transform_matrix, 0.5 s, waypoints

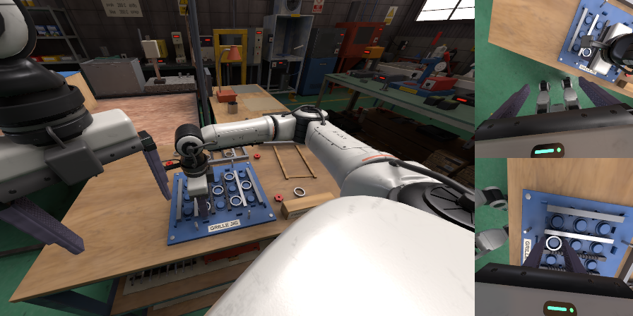R 432 -188 884, 0 0 -100, 87 -49 0, 44. L 372 -22 1093, 0 0 -100, 0 -100 0, 128. Base. Head -43 39. Camera 132 -59 1340, 57 -53 -63, -68 -73 0
right matrix: 0.494 0.869 0.001 0.432 0.869 -0.494 -0.001 -0.188 0.000 0.002 -1.000 0.884; gripper: 0.044
left matrix: 1.000 0.000 0.000 0.372 0.000 -1.000 0.001 -0.022 0.000 -0.001 -1.000 1.093; gripper: 0.128
base: 0.000 0.000 0.000
head: -0.754 0.684

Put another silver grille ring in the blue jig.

right matrix: 0.495 0.869 -0.004 0.407 0.869 -0.495 -0.001 -0.231 -0.003 -0.003 -1.000 0.937; gripper: 0.054
